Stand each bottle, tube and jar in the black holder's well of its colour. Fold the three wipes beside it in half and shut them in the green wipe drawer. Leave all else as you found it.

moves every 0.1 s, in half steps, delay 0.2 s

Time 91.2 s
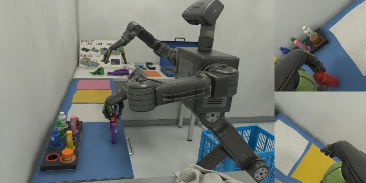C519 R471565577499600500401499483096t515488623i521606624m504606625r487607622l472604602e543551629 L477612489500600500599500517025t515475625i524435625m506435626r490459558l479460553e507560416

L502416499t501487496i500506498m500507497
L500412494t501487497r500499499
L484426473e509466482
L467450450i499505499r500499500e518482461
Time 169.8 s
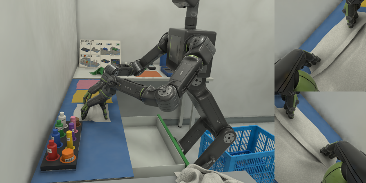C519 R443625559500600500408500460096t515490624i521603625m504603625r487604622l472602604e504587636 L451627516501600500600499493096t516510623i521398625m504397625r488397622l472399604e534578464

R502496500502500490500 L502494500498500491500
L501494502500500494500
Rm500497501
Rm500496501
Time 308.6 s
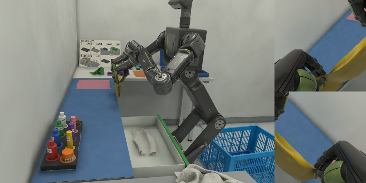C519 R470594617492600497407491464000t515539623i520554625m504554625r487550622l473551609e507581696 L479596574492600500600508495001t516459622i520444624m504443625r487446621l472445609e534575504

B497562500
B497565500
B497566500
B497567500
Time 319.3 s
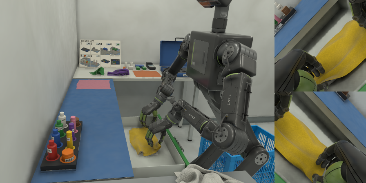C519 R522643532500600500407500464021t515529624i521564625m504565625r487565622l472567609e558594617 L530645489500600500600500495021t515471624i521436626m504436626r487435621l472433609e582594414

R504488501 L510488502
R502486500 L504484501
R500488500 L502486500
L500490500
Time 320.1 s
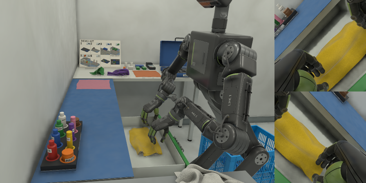C519 R524640532500600500407500464021t515529624i521564625m504565625r487565622l472567609e558593617 L533641489500600500600500495021t515471624i521436626m504436626r487435621l472433609e583594414

R489474501t500487500i500513500m500513500r500513500l500513500 L490472491t500513500i500487500m500487500r500489500l500488500
R483464502r500510500 L487462486r500489500l500489500e483482487
R479460501r500505500 L484458483
R477458502 L478458480
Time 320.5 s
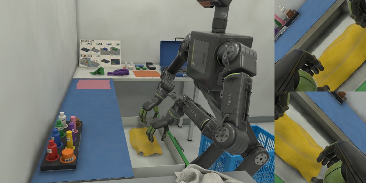C519 R522636532500600500407500464041t515519624i521575625m504575625r487575622l472578609e557593618 L531638488500600500600500495040t515480625i521426626m504426626r487426621l472423609e582593413

R472458503500502502500 L474460479500498502500
R468458504500504502500 L471460478
R466462504500504502500 L469462476500496502500
R467464502 L469464476500496502500
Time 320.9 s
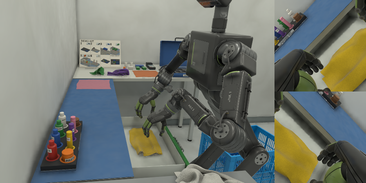C519 R517627533499600500406499465046t515516624i521577625m504578625r487578622l472580609e552591617 L526629484499600500600501495046t515484624i521423626m504423626r487422621l472420609e578589410

R468466504500504502500 L471466476500496502500
R470468505 L474470479
R472472503500502502500e478488498 L476472481501498502500
R477476502499502504500e480488499 L480476482501498504500
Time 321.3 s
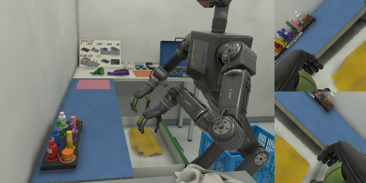C519 R509620533498600499405498468047t515516624i521577625m504578625r487578622l472580609e547589616 L519622478498600500600502498046t515484624i521423626m504423626r487422621l472420609e575585407

R483478504 L483478485
R491486502500502502500 L490486491
R498494500 L497494497500498500500
hold
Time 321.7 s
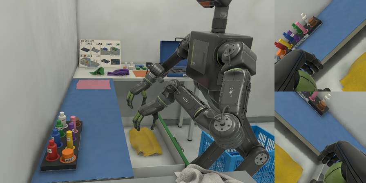C519 R504615534497600499405496469047t515516624i521577625m504578625r487578622l472580609e543587616 L515617475496600500600504499046t515484624i521423626m504423626r487422621l472420609e574582405

hold
hold
B500497500
B501491500
B501484500
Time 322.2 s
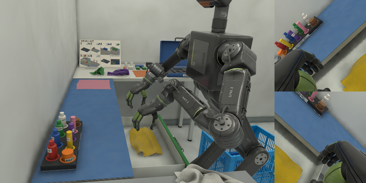C519 R504615534496600499405496469047t515516624i521577625m504578625r487578622l472580609e543587616 L514617475496600500600504500046t515484624i521423626m504423626r487422621l472420609e573581405

B501478500
B501472500
B502466500
B502461500
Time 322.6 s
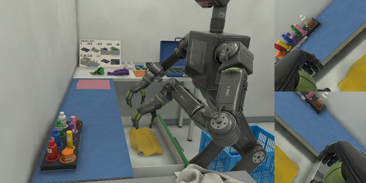C519 R503615539496600499405496469047t515516624i521577625m504578625r487578622l472580609e542587622 L513617480496600501600504500046t515484624i521423626m504423626r487422621l472420609e572582411

B502456499
B503451499
B503447500
B503443500
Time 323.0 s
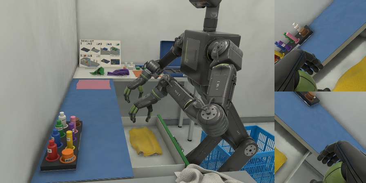C519 R499615556496600499405496469047t515516624i521577625m504578625r487578622l472580609e538587638 L509617496496600501600504500046t515484624i521423626m504423626r487422621l472420609e568581427

B503439500
B504436499
B504434500
B504433500
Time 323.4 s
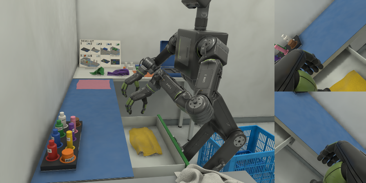C519 R494615580496600499405496470047t515516624i521577625m504578625r487578622l472580609e533587662 L504617520496600501600504500046t515484624i521423626m504423626r487422621l472420609e563581451

B504432500
B504431499
B503431499
B503431500
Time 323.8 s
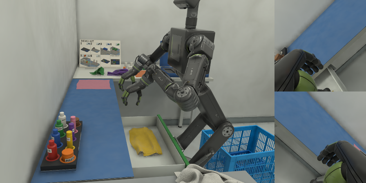C519 R487615608496600499405496470047t515516624i521577625m504578625r487578622l472580609e526587690 L497617549496600500600504500046t515484624i521423626m504423626r487422621l472420609e556581479

B504433500
B504435500
B503438499
B503440499
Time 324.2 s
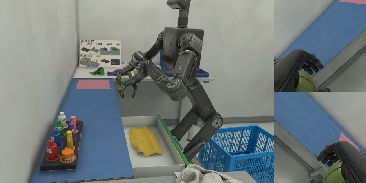C519 R481615638496600499405496470047t515516624i521577625m504578625r487578622l472580609e520587719 L491617578496600500600504500046t515484624i521423626m504423626r487422621l472420609e550581509

B503444500
B503448500
B503452500
B503457500
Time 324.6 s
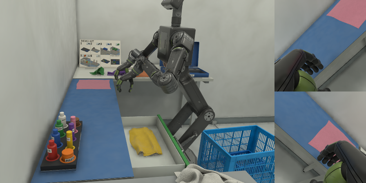C519 R475615663496600499405496470047t515516624i521577625m504578625r487578622l472580609e514587745 L485617604496600500600504499046t515484624i521423626m504423626r487422621l472420609e544581534

B502462500
B501468499
B501473499
B501479500
